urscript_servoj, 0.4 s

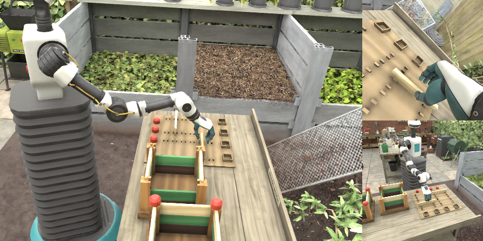R joints 40 7 60 1 -64 7, 651 -308 93, 0 0 -100, 98 -18 0, 28, tips 15 25 124, 21 69 126, 4 69 125, -12 69 122, -27 71 109. Torso joints 457. Base. Camera 55 -1558 1045, 30 79 -53, 94 -32 5
servoj([0.7062, 0.1181, 1.0489, 0.0130, -1.1188, 0.1278])
rq_move(180)
set_thumb([0.015, 0.025, 0.124])
set_index([0.021, 0.069, 0.126])
set_middle([0.004, 0.069, 0.125])
set_ring([-0.012, 0.069, 0.122])
set_little([-0.027, 0.071, 0.109])
set_torso([0.457])
set_base([0.000, 0.000, 0.0000])

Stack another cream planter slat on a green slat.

servoj([0.7007, 0.1178, 1.0267, 0.0123, -1.0870, 0.1288])
rq_move(178)
set_ring([-0.012, 0.068, 0.122])
set_little([-0.027, 0.070, 0.109])
set_base([0.000, 0.000, 0.0001])
